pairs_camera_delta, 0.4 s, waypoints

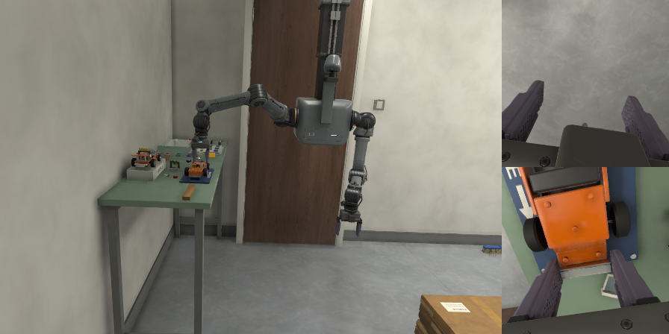R -267 -32 1786, -5 97 24, -100 -4 -3, 57. L 505 345 1750, -5 97 25, -100 -5 2, 94. Base. Camera 1325, 5 -97 -25

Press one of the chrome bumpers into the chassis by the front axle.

R: position x=+0 y=+6 z=+2 rotation rx=-0.1 ry=+0.0 rz=+0.0 grip=-10 | L: position x=+0 y=+0 z=+0 | base forward=+0 left=+0 turn_left=+0.0
